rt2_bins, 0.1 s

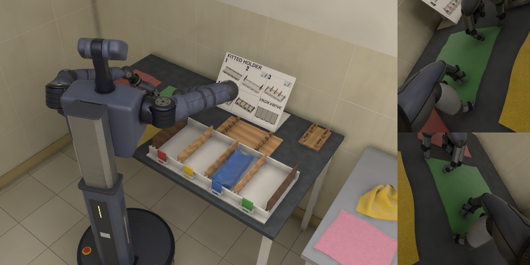R 520 -142 8, 2 1 -100, 94 34 3, 41, tips 15 19 124, 24 75 125, 6 75 125, -10 40 66, -21 39 60. L 586 24 8, 1 -3 -100, -43 90 -3, 41, tips 15 -19 124, 24 -75 125, 6 -74 125, -10 -40 66, -21 -39 59. Base. Camera -1092 -614 1336, 74 15 -66, 22 -97 2

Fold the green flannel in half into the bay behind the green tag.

0 128 128 126 128 128 128 148 128 128 128 128 128 128 128 128 128 128 128 128 128 128 128 128 128 126 128 128 128 148 128 128 128 128 128 128 128 128 128 128 128 128 128 128 128 128 128 128
